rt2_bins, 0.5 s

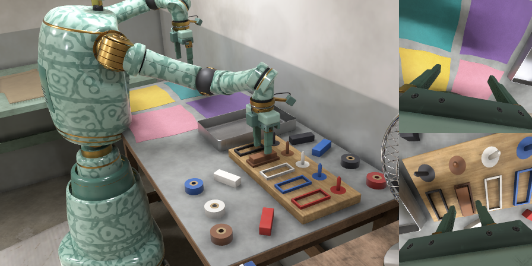R 408 -626 81, -1 -1 -100, 1 -100 1, 46. L 411 -37 201, 0 0 -100, 0 -100 0, 110. Base. Camera -167 -1555 689, 34 83 -45, 91 -41 -8

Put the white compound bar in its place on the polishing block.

0 110 128 137 128 129 95 131 128 128 128 128 128 128 0 128 128 128
